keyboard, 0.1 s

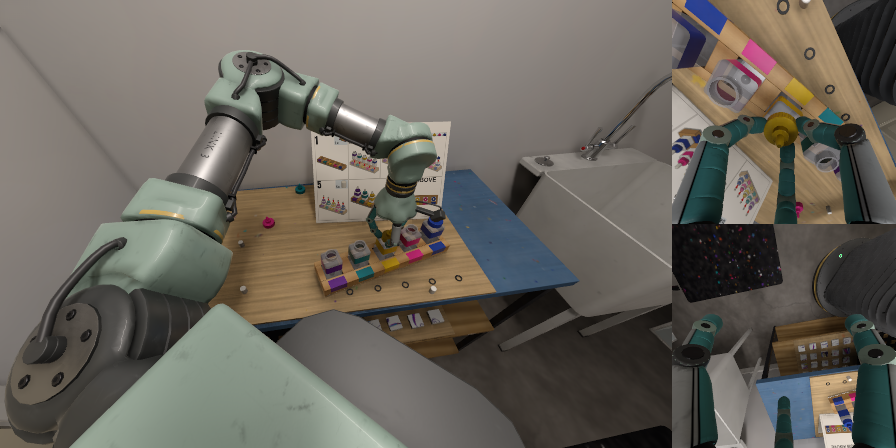R 520 279 -43, 0 100 0, -84 0 54, 142, tips 0 -82 147, 71 41 147, -71 41 147. L 129 439 367, -1 100 0, 2 0 -100, 30, tips 0 22 146, 22 -17 146, -17 -5 143. Base. Head 32 47. Camera 558, 0 73 68, 100 0 0

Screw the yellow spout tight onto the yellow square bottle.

L> r1 s1 x14 thumb 0 9 4 index 8 -17 9 middle -11 4 4
